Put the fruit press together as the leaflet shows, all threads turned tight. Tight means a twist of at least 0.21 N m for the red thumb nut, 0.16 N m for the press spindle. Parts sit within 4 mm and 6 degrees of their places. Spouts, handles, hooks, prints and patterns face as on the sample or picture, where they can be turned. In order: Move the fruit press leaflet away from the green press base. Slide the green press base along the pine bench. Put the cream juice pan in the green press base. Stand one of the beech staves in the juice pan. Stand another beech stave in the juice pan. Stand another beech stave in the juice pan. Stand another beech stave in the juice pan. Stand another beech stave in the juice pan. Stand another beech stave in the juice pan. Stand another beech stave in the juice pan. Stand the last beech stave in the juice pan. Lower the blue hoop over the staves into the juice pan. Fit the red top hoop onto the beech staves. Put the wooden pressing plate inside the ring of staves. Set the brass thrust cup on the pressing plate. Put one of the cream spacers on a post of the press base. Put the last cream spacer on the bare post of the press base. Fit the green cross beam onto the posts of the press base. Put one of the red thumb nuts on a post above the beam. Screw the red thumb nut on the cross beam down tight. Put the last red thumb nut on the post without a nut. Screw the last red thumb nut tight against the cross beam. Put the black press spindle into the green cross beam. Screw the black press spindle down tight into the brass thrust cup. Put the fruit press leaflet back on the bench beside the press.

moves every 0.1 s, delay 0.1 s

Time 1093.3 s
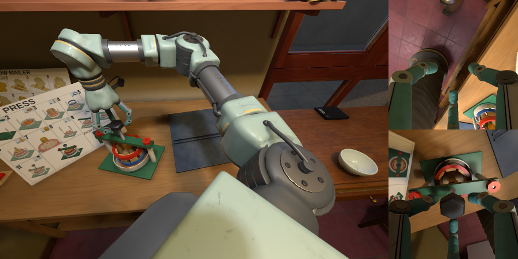C547 R427591340500600500572500430056t500464646i532518646m469519646e496538353 L364593244500600500414500551060t500538647i533481647m467481646e368547174 E451546

R502498500500431501500
R502499499500431501500
R501499500500431501500
R501499500501431500500
R501498500501431500500e497494497
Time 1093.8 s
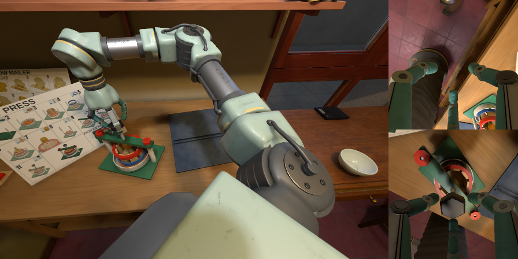C547 R427591340500600500597500523056t500464646i532518646m469519646e497533353 L364593244500600500414500551060t500538647i533481647m467481646e368547175 E451546

R502499499501431500500
R501499499500431500500
R501499499500435500500
R501498500500454500500
R502499500500475500500
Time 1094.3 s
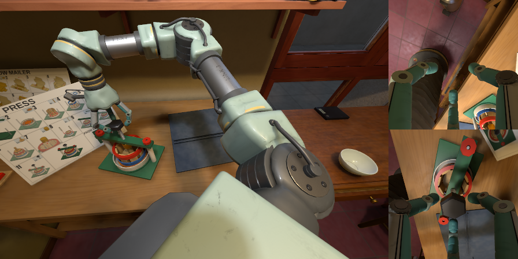C547 R427591340500600500533500594056t500464646i532518646m469519646e497530352 L364593244500600500414500551060t500538647i533481647m467481646e369547175 E451546

hold
hold
hold
R501499499t500503500i497498500m503498500
Rt500511500i490494500m510494500
Ri490494500
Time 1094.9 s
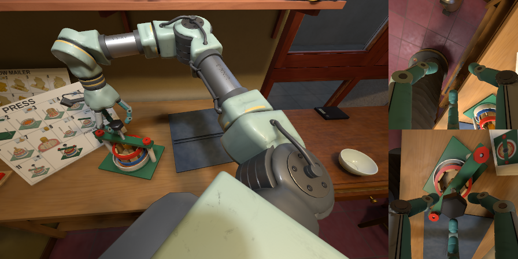C547 R427591340500600500512500599055t500465646i531518646m469518646e497529351 L364593244500600500414500551060t500538647i533481647m467481646e369547175 E451546

R501498499500504500500t500501501i499499500m501499500
R501499500500523500500t500502499i495497498m504497498
R502499500500544500500t500507497i488493495m510494495
R502499500500560500500t500512495i483491493m515491493
R502499499500566500500
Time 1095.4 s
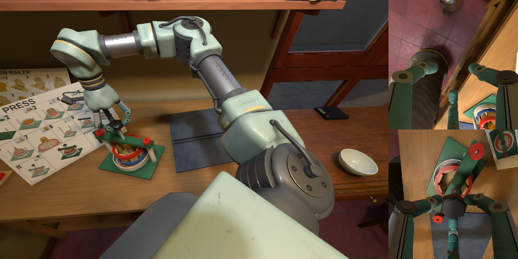C547 R427591340500600500532500595041t500471646i525514646m475514646e497530352 L364593244500600500414500551060t500538647i533481647m467481646e369547175 E451546

R502499499500567500500i485492494
R502498499500568501500i486492494m513493495
R502498499500568501500e496513502
R502498500500568501500
R502498500499568500500
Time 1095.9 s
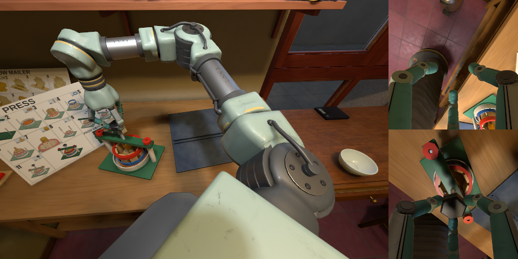C547 R427591340500600501596500527040t500472646i525514646m476514645e497533352 L364593244500600500414500551060t500538647i533481647m467481646e369547174 E451546

R502498500499568500500
R502498500500568500500
R502498499500568500500
R502498499500568500500
R502498499500568500500
